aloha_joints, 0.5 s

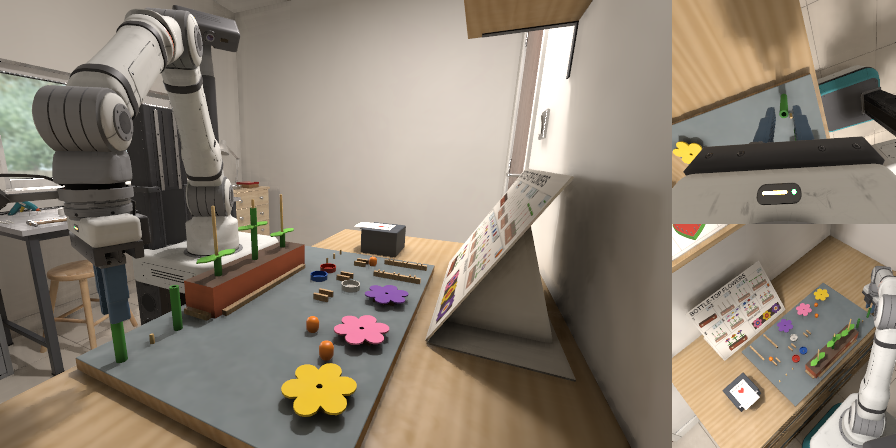R joints 57 27 99 0 54 -131, 352 -450 93, 0 0 -100, -96 28 0, 24. Torso joints 397. Camera 748 -665 281, -39 90 -21, 91 40 2
[0.996, 0.477, 1.729, 0.002, 0.939, -2.285, 0.22, 0.397]

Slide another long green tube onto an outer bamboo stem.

[0.995, 0.487, 1.737, 0.002, 0.920, -2.285, 0.08, 0.397]
